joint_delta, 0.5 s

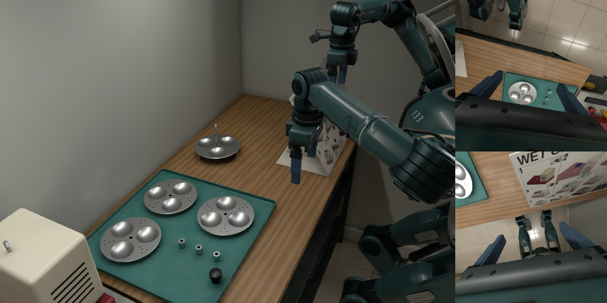R joints 136 17 -96 91 -46 97 -105, 352 -16 326, 0 0 -100, 0 -100 0, 110. L joints -7 122 32 115 -52 95 -141, 333 315 266, 0 0 -100, -1 100 0, 110. Torso joints 253. Base. Camera 113 1049 809, 42 -72 -55, -88 -48 -5

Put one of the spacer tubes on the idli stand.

L546469445495452498617500 B500500500
